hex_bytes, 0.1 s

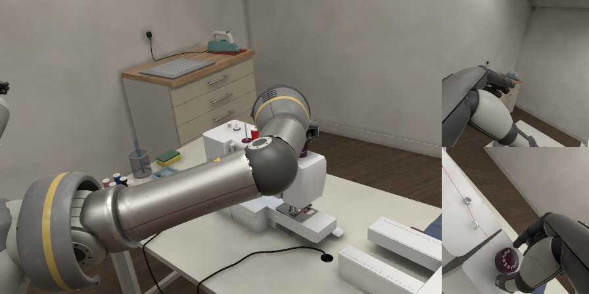R 148 503 960, 4 100 -3, 60 0 80, 27, tips 12 12 105, 12 67 105, 6 37 62, -8 34 55, -18 33 50. L -586 262 971, 84 40 37, 23 35 -91, 81, tips 13 10 103, 18 -89 104, 3 -89 105, -11 -90 102, -24 -88 86. Camera 808, -6 44 90, 99 13 0

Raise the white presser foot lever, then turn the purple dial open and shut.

80180080E800800800CD38008378008007D6800800800800800800800800800800800800800800800800000800800800800800800800800800800800800800800800
